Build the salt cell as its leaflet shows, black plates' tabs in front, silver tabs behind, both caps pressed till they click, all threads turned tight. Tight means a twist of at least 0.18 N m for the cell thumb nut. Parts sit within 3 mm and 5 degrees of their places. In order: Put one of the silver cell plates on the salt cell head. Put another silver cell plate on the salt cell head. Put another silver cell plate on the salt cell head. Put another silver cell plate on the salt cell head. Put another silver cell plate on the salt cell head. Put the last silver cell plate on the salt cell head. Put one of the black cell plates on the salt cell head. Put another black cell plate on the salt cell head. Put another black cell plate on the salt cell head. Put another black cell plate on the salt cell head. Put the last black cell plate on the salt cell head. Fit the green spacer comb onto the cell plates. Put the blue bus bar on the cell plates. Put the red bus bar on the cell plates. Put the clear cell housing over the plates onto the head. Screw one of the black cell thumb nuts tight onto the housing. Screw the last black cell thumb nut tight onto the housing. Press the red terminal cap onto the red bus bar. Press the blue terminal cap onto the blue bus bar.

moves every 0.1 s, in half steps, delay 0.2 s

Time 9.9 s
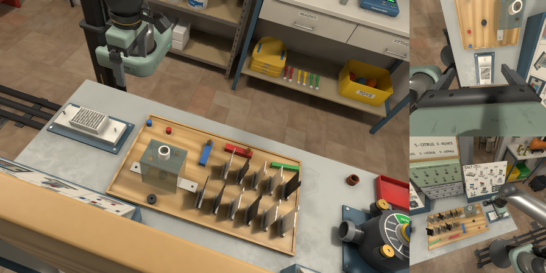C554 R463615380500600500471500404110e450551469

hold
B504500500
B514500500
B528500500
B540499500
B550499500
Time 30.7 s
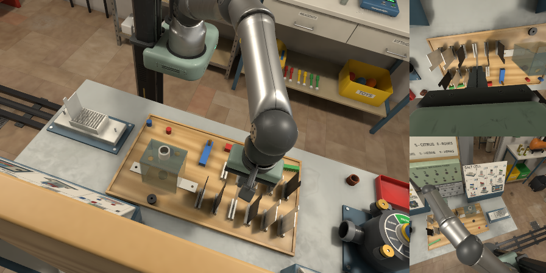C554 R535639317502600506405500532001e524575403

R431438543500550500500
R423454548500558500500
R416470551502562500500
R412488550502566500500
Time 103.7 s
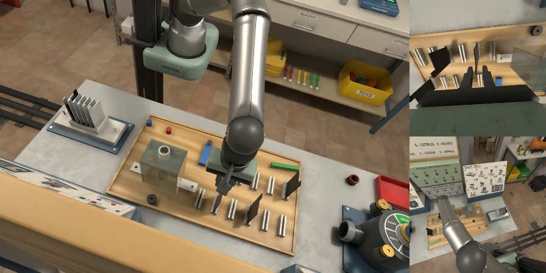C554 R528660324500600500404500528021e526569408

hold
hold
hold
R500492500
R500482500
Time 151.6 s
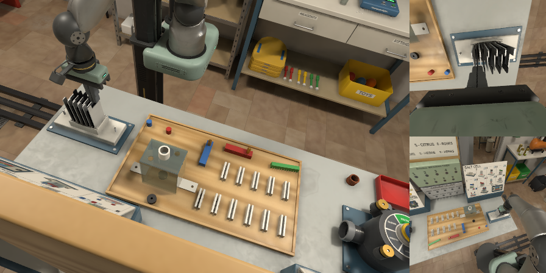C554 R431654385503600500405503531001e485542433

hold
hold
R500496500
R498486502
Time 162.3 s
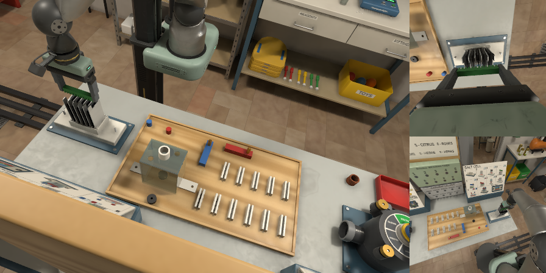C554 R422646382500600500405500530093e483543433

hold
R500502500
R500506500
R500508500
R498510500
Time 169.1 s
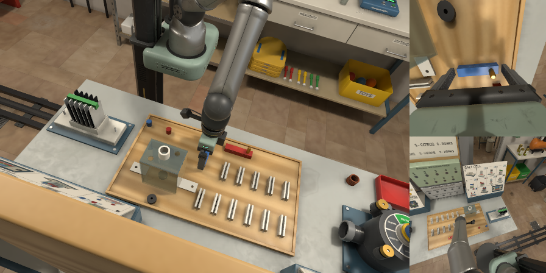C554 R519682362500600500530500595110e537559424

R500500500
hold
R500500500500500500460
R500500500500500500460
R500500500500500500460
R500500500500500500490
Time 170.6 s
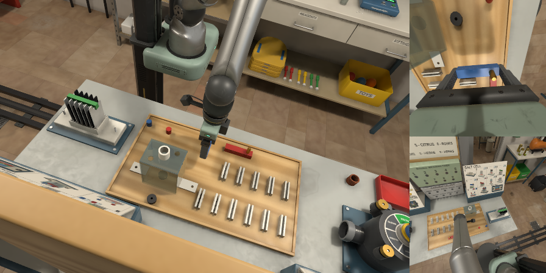C554 R518665362500600500528500596093e534551432

R405460513500456500500
R397476516500452500500
R395484517500450500500
R393486517500452500500
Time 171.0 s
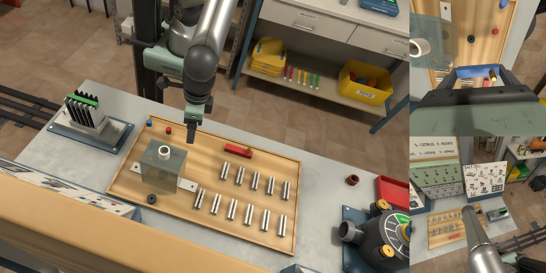C554 R502651365501600500503500600093e522543438

R393486517500452502500
R393486515500450502500
R393486515502450502500
R393484515502450500500
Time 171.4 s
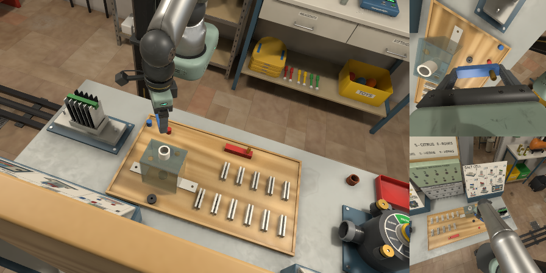C554 R478647369501600500466501594093e510540438

R395484517500452500500
R393486517500452500500
R393486515500450502500
R395488515500452502500
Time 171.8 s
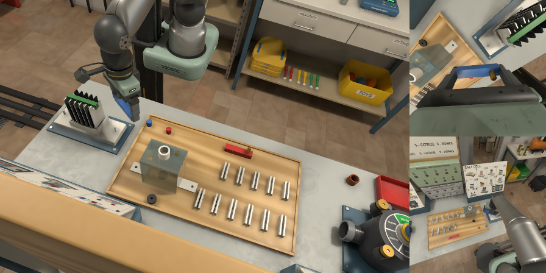C554 R454644372501600500433500574093e499540436

R401494516500454500500
R409502513500458500500
R436514509500470500500
R463522507500482502500
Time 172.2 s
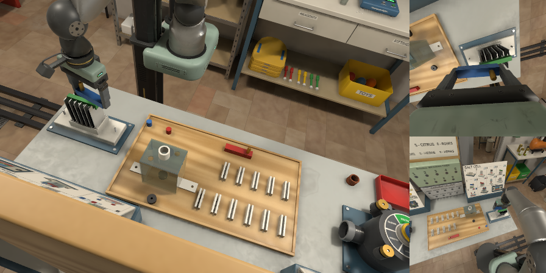C554 R431642376500600500411500545093e488542433

R484520502
R496510499
hold
hold
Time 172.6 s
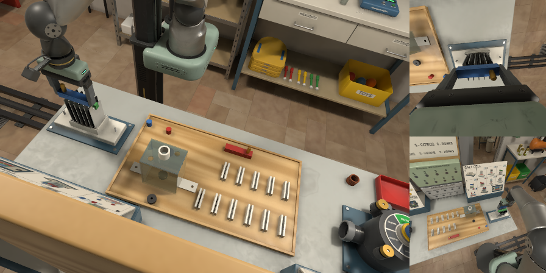C554 R421645378500600500405500530093e482545430

R500500500
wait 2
R500502500
R500506500
R500508500498498498500
R502510500
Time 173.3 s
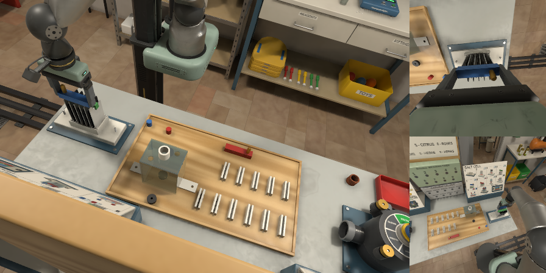C554 R421646378500600500405500531093e482545429

R500510500500500500500
R502510500
R500508500
R500508500
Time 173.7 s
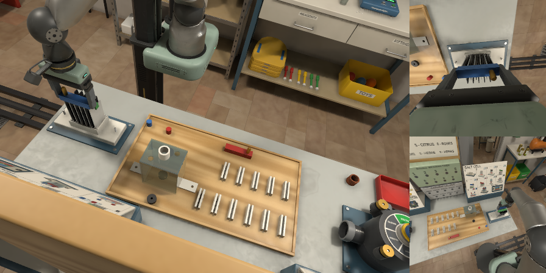C554 R421648377500600500405500530093e481546429

R500508498
R500508500
R500508500
R500508500
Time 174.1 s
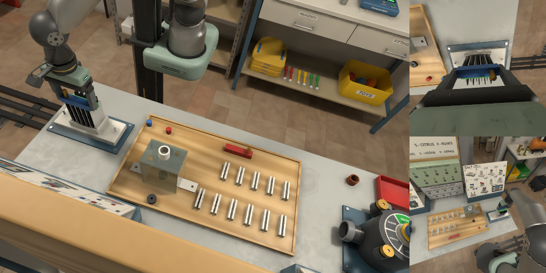C554 R421650377500600500405500530093e481546428

R500508500
R500506500
R500504500
hold
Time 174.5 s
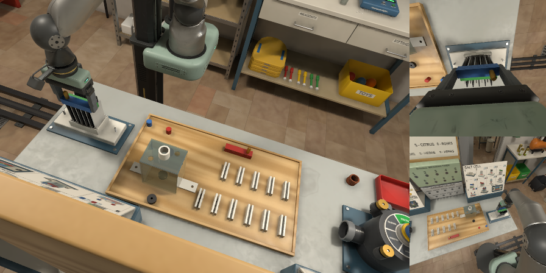C554 R421652378500600500405500530093e481547427

hold
R500502500500500500510
hold
hold
hold
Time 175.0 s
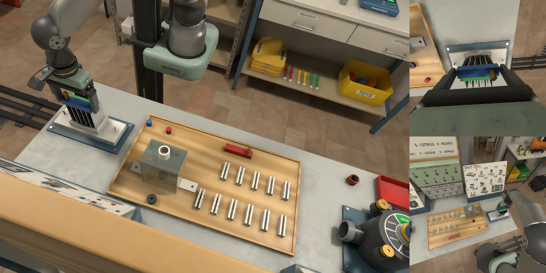C554 R421653378500600500405500530103e481547427

R500492500
R500482500
R500468500
R502452500
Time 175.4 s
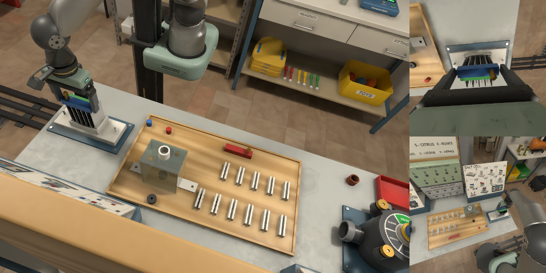C554 R421651377500600500405500530103e481547427

R512438500
R529428498
R553438495
R582468493
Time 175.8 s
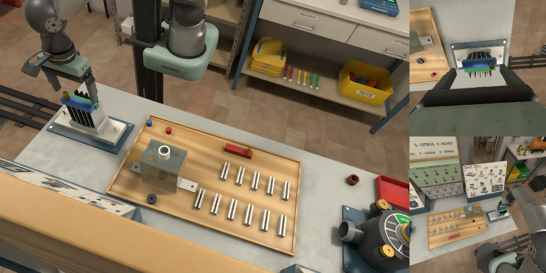C554 R423640377500600500405500530103e483544432

R598498492
R600518490
R600526490
R600526490
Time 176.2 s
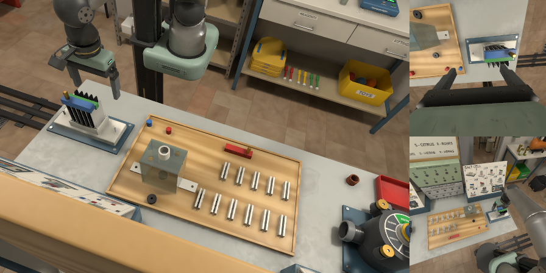C554 R441635376500600500405500530103e491538440

R598526492500498498500
R598526492
R600526492
R600526492
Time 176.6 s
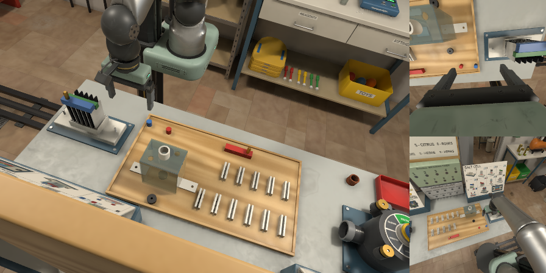C554 R463641374501600500404501529103e497537444

R600528492
R600528492
R600526492
R598526490
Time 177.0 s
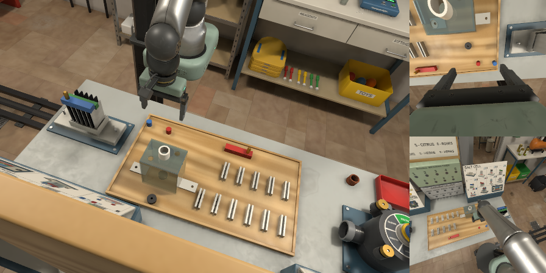C554 R486647372500600500404500529103e504537444

R598526490
R600526492500498500500
R600526492
R600528492
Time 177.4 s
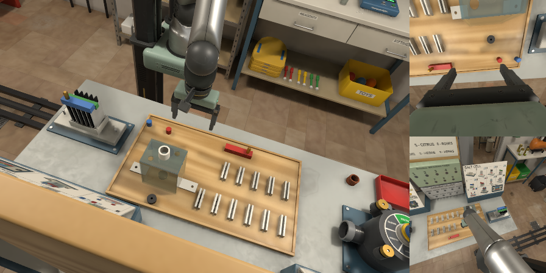C554 R508653370500600500404500529103e511539442

R598528492
R596528491
R590530490
R580536493
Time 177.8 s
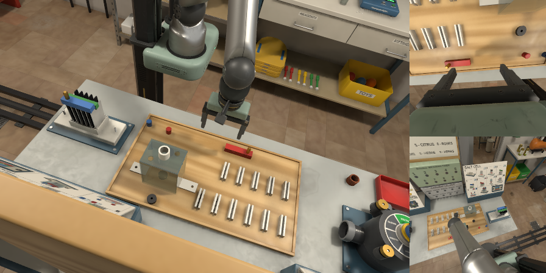C554 R530659368500600500404500528103e521543438

R561538496
R535534497
R514526498
R506514499
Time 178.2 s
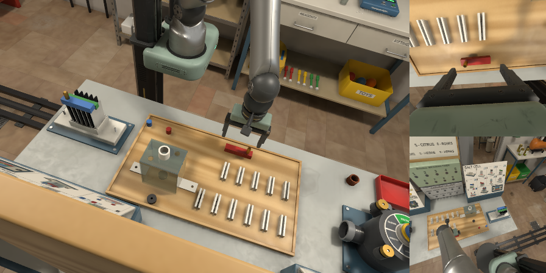C554 R546667366500600500404500528103e530548434

R502504500
hold
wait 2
R498510500500498500506
R498522500
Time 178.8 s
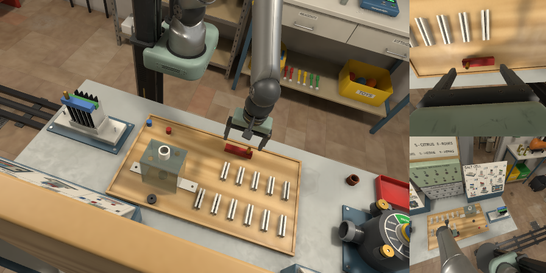C554 R547669366500600500404500528103e532550432

R498532502
R498536502
R498538500
R500538500
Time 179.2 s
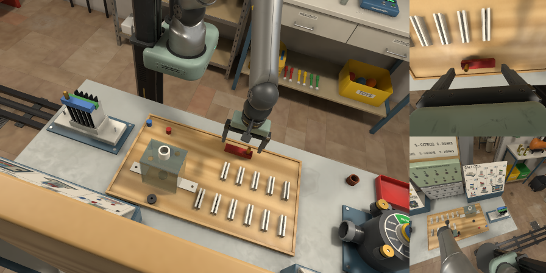C554 R547674366500600500404500527109e533552430

R502530500
R500524502
hold
R500504500
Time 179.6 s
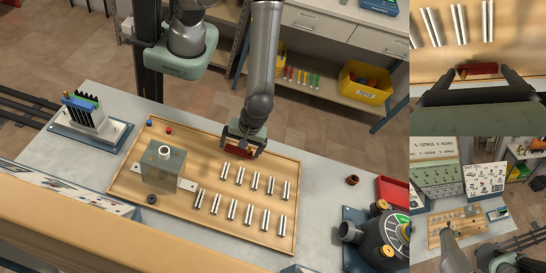C554 R547681366500600500404500528109e535556426

hold
hold
R498500500500500500460
R498500500500500500460
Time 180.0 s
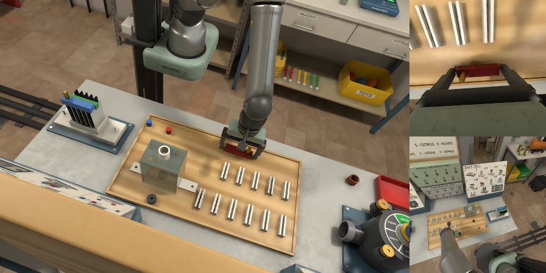C554 R546683366500600500404500528109e535557425

R500500500500500500460
R500500500500500500490
R500498500500500500490
R500488500500500500490
R498474500
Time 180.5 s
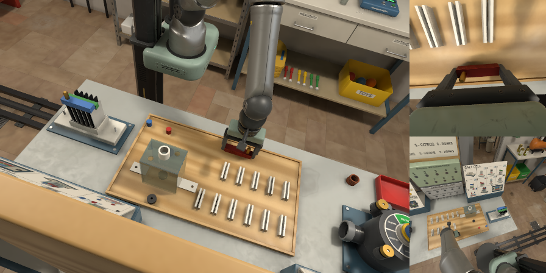C554 R546683366500600500404500527093e535557425

R486450502
R471432506
R448430509
R428436512
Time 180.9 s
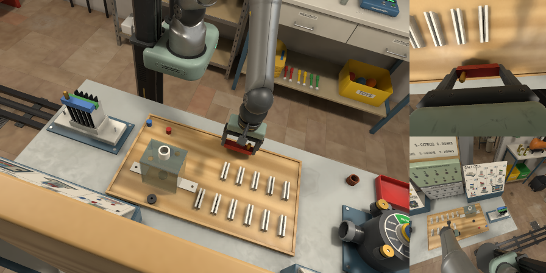C554 R544675367500600500404500527093e533553428

R413448514502502500500
R407458515
R403466515
R401472516
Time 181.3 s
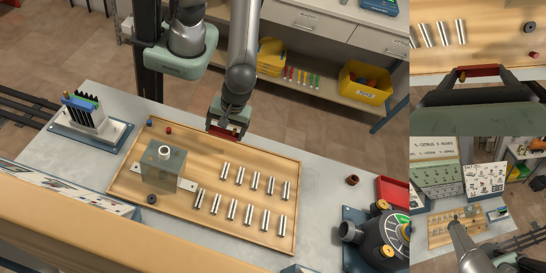C554 R527662370501600500404501528093e523544436

R401476516
R401480516
R399480516
R399480516500502500500
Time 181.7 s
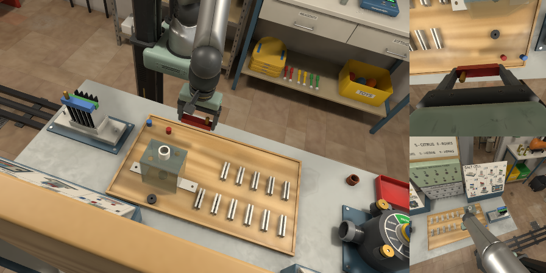C554 R505656373501600500404501528093e512539441

R399480516
R401480516
R401480516
R399480516500500502500
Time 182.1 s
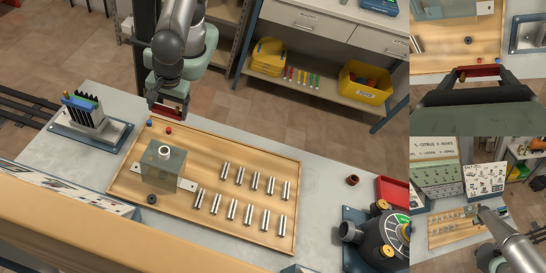C554 R483651377501600500404501529093e504537444

R399480516
R401480516
R403480517
R405482515500502500500
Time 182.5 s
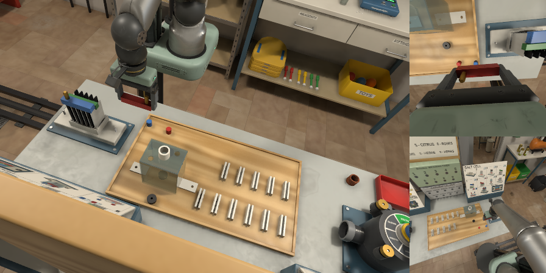C554 R461647381501600500404501529093e498536445

R407486515
R411490516
R417494515500500502500
R423500513
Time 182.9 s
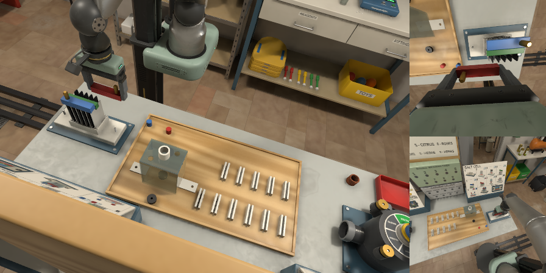C554 R440643384501600500405501530093e491537442

R442508508
R465516505
R486514502
R496508501
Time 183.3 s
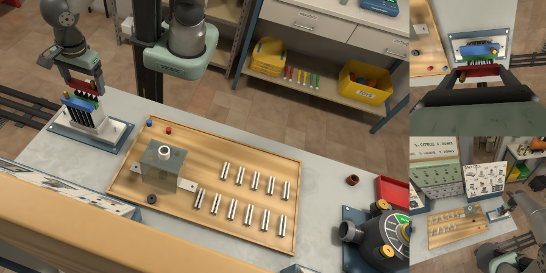C554 R425644387501600500404501530093e485540438

hold
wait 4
R500502500
R500506500
R500508500500502500500
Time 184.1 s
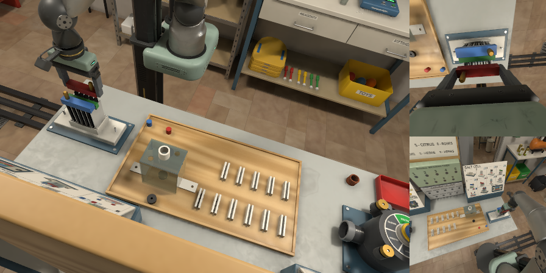C554 R424646387500600500405500530093e484541436

R500508500
R500508500
R500510500
R500510500
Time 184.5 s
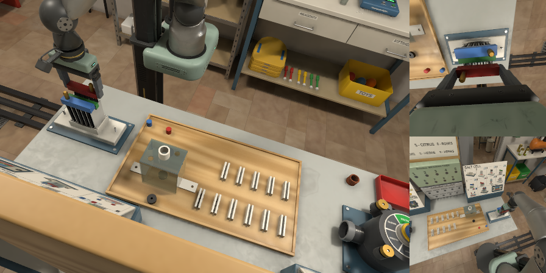C554 R424647387500600500405500531093e484541435

R502508500
R502508500
R500508498
R500508500
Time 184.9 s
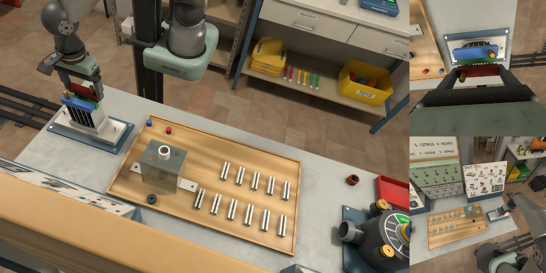C554 R424649387500600500405500531093e484542435

R500506500
R500506500
R500508500
R500506500
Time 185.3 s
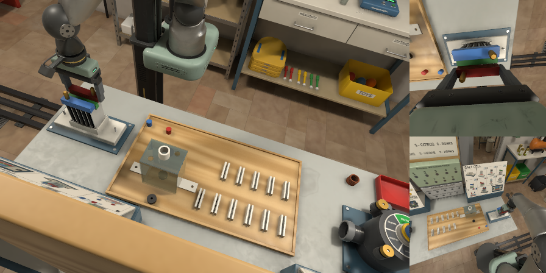C554 R424651387500600500405500531093e483543434

hold
hold
R500500500500500500510
hold
